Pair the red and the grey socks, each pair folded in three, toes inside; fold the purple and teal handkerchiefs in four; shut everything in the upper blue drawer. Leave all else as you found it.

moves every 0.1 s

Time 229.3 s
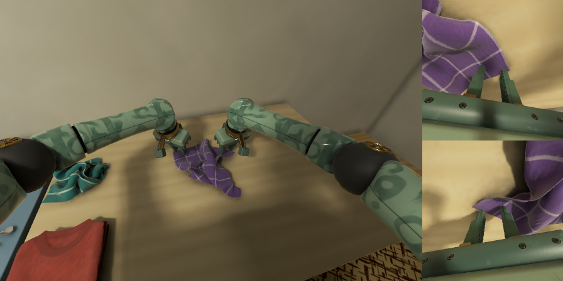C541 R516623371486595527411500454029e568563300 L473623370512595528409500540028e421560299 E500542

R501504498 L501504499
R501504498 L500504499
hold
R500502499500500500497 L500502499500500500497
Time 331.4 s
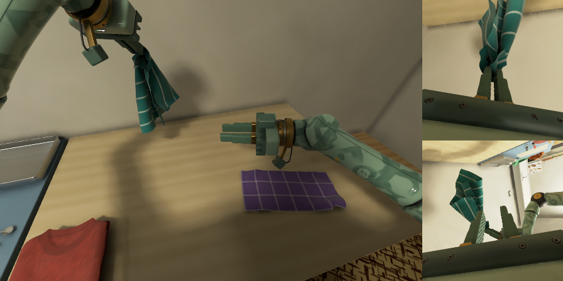C541 R508573338403514518482500402028e610577275 L457533369514567573402500518007e405543295 E500542

R500499499501500500503 L501500490
L500501487
R500499499500500500503 L500501486
L501501485
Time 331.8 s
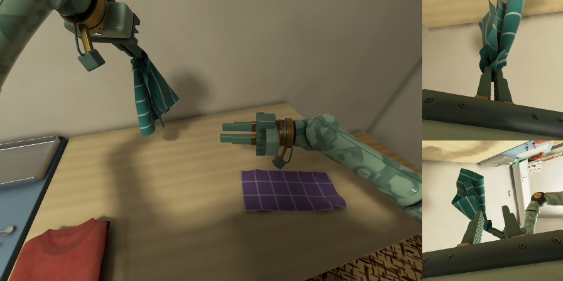C541 R508573338403514518482500402034e610577275 L457534364514567573402500518007e402543294 E500542

L501501484e495502497
L501500483
R500500500500501499504 L501501482
L501501482
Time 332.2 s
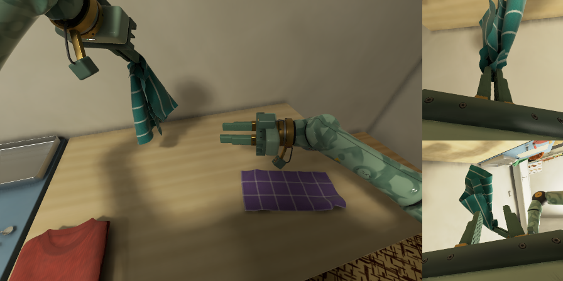C541 R508573338403514519481500402038e610577275 L457534357514567573402500518007e399543292 E500542

R500499499500500500500 L501501482
L501501483
R500499499500500500505 L501501483
L501501484
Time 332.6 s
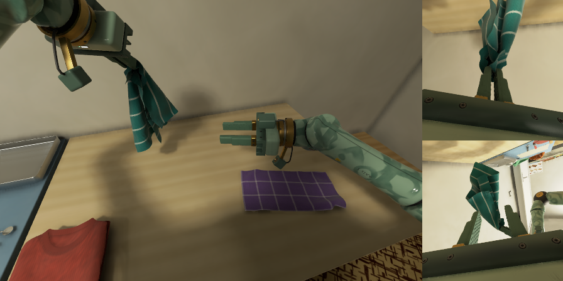C541 R508573338403514519481500402043e610576275 L458535349514566573402500518007e396541290 E500542

L501501485
L501501487
R500500500501500500500 L500501490
L500500494
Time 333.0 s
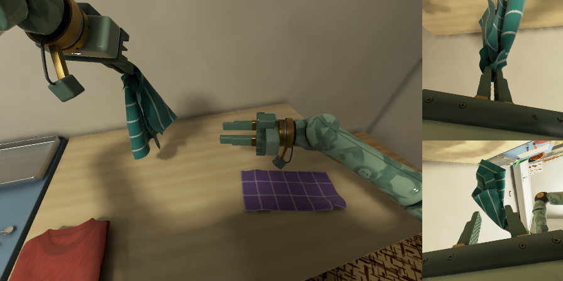C541 R508573338403514519481500402043e610577275 L458536344514567573402500518007e393540288 E500542

R500499499500500500503
hold
hold
hold
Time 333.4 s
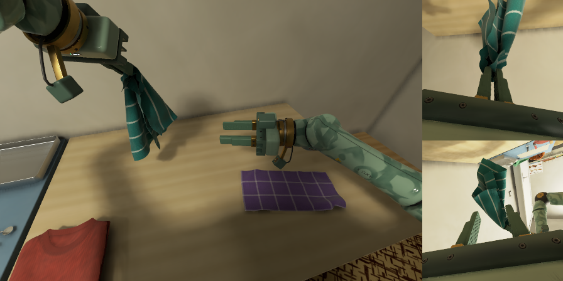C541 R508573338403514519481500402046e610576275 L458536344514567573402500518007e393540288 E500542

hold
hold
hold
hold
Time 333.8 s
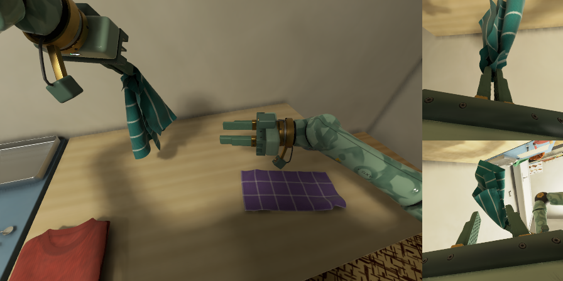C541 R508573338403514519481500402046e610576275 L458536344514567573402500518007e393540288 E500542

hold
hold
hold
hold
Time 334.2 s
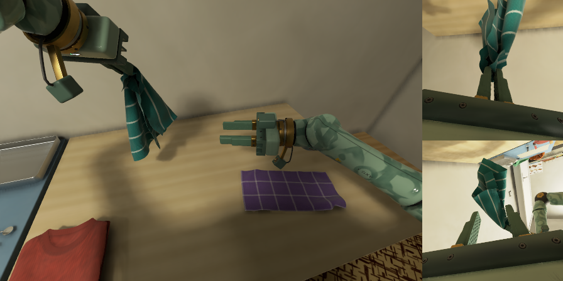C541 R508573338403514519481500402046e610576275 L458536344514567573402500518007e393540288 E500542

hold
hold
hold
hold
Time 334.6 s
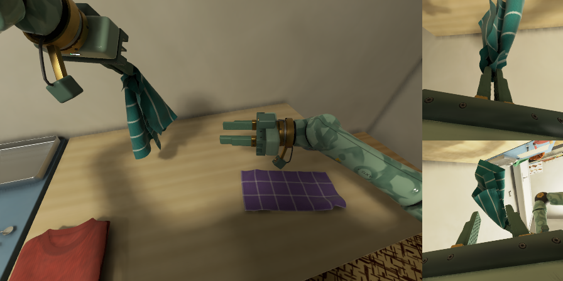C541 R508573338403514519481500402046e610576275 L458536344514567573402500518007e393540288 E500542

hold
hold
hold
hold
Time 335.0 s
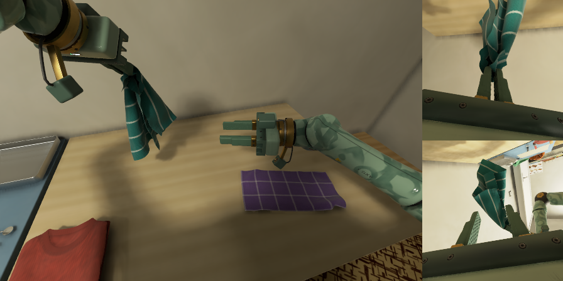C541 R508573338403514519481500402046e610576275 L458536344514567573402500518007e393540288 E500542

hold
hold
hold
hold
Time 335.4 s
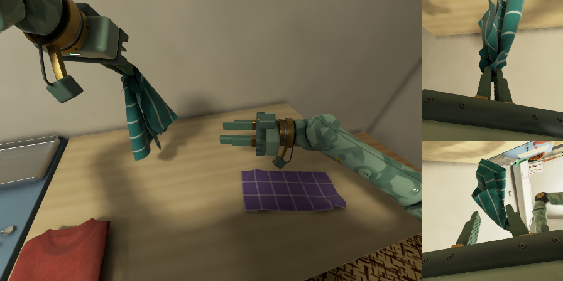C541 R508573338403514519481500402046e610576275 L458536344514567573402500518007e393540288 E500542

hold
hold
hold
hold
